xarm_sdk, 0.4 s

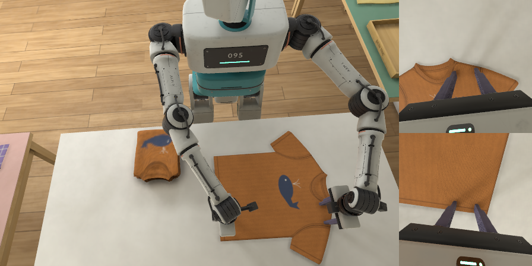R 616 -53 15, 0 0 -100, 100 4 0, 55. L 602 326 18, 0 0 -100, 100 4 0, 55. Base. Camera 716 -94 1006, -42 -4 -90, 2 100 -5
right.set_servo_cartesian([615.6, -52.7, 14.7, 179.9, 0.0, 92.3])
right.set_gripper_position(365)
left.set_servo_cartesian([601.9, 325.6, 18.3, -180.0, 0.0, 92.1])
left.set_gripper_position(366)
base.move(0.0, 0.0, 0.0)

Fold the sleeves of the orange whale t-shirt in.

right.set_servo_cartesian([615.6, -52.7, 10.9, 179.9, 0.0, 92.3])
left.set_servo_cartesian([601.5, 325.6, 14.9, -179.9, 0.0, 92.1])
base.move(-0.1, 0.0, 0.0)
